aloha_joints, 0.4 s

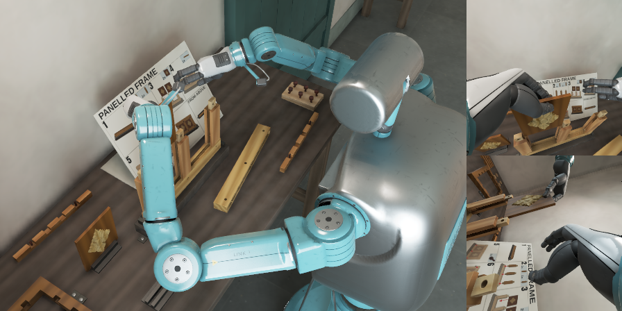R joints 76 25 -46 105 48 -58 -10, 606 -15 322, 66 19 -73, 26 85 46, 60, tips 15 9 124, 21 84 125, 4 85 125. L joints 87 45 -40 101 76 -81 66, 571 168 380, 5 -65 -76, -100 -8 1, 3, tips 15 -36 124, 21 -52 126, 4 -54 125. Torso joints 261. Base. Camera -57 809 1239, 35 -55 -76, -84 -54 0
[1.526, 0.785, -0.695, 1.760, 1.334, -1.414, 1.160, 0.03, 0.015, -0.036, 0.124, 0.021, -0.052, 0.126, 0.004, -0.054, 0.125, 1.330, 0.435, -0.811, 1.841, 0.845, -1.015, -0.180, 0.63, 0.015, 0.009, 0.124, 0.021, 0.084, 0.125, 0.004, 0.085, 0.125, 0.261, 0.000, 0.000, 0.000]

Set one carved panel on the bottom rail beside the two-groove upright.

[1.460, 0.808, -0.697, 1.806, 1.311, -1.369, 1.165, 0.00, 0.018, -0.056, 0.117, 0.020, -0.038, 0.119, 0.004, -0.049, 0.123, 1.330, 0.435, -0.811, 1.841, 0.845, -1.015, -0.179, 0.63, 0.015, 0.009, 0.124, 0.021, 0.084, 0.125, 0.004, 0.085, 0.125, 0.261, 0.000, 0.000, 0.000]
